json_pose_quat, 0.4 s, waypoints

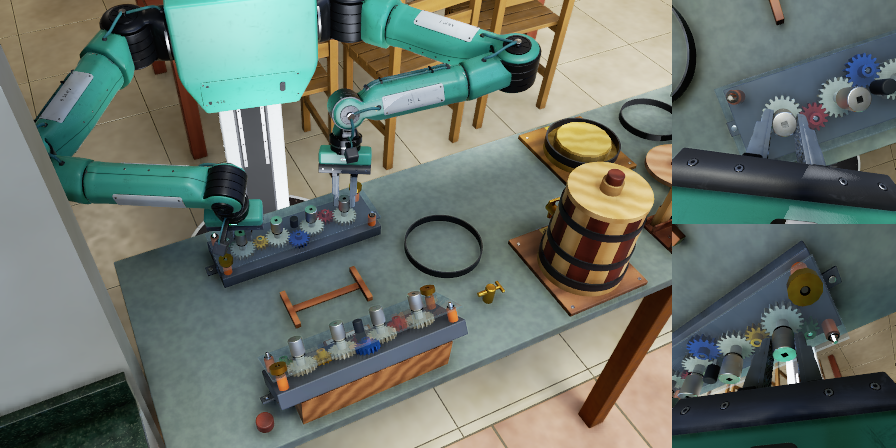R 486 -80 84, -31 6 -95, -18 -98 0, 24. L 432 155 83, 31 -9 -95, -27 -96 0, 24. Base. Camera 1423 -74 1092, -67 14 -73, 21 98 -1
{"right": {"position": [0.486, -0.080, 0.084], "rotation": [0.014, -0.983, 0.090, 0.160], "gripper": 0.024}, "left": {"position": [0.432, 0.155, 0.083], "rotation": [0.023, 0.977, -0.137, 0.163], "gripper": 0.024}, "base": [0.000, 0.000, 0.000]}

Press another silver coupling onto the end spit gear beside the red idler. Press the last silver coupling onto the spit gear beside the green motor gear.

{"right": {"position": [0.485, -0.080, 0.088], "rotation": [0.013, -0.983, 0.091, 0.158], "gripper": 0.000}, "left": {"position": [0.433, 0.156, 0.088], "rotation": [0.022, 0.978, -0.137, 0.155], "gripper": 0.000}}
